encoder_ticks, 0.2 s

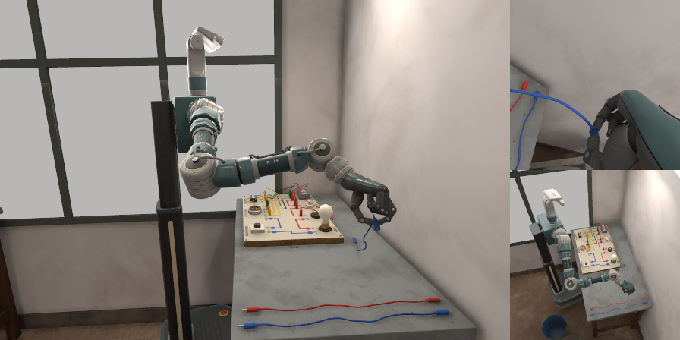R joints -29 60 41 96 26 -60 18, 386 -696 1032, -5 -45 -89, 84 -51 21, 1, tips 18 35 106, 19 58 109, 7 46 63, -10 43 55, -22 42 50. Torso joints 788. Base. Camera -76 -1246 1323, 27 94 -22, 96 -28 -2
1723,2731,2516,3137,2349,1361,2254,1,18,35,106,19,58,109,7,46,63,-10,43,55,-22,42,50,788,0,0,2048

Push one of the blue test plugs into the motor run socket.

1655,2684,2696,3207,2454,1255,2158,0,21,56,93,23,39,95,7,45,63,-10,43,55,-22,42,51,788,0,0,2048
